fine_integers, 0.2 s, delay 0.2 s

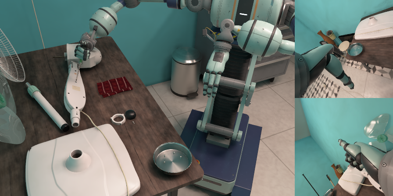R 516 -566 253, 49 87 -7, 84 -44 33, 0, tips 68 94 80, 22 39 60, 5 38 58, -12 34 51. L 517 -42 252, 0 0 -100, -100 0 0, 96, tips 15 12 123, 21 -106 124, 4 -106 125, -13 -107 122. Camera 1496 97 982, -71 -29 -64, -38 93 0
51569,-56576,25303,-15318,-12961,-17423,0,6793,9378,7991,2225,3920,6040,490,3758,5769,-1192,3436,5105,51742,-4166,25243,-22228,22178,-10,9600,1507,1198,12309,2109,-10569,12422,399,-10623,12529,-1252,-10685,12156

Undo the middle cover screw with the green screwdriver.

53840,-58469,26184,-17697,-10199,-21161,0,6421,9606,7987,2248,4383,5729,498,4335,5279,-1262,3900,4672,51726,-4172,25254,-22222,22175,-27,9600,1507,1198,12309,2109,-10569,12422,399,-10623,12529,-1252,-10686,12156
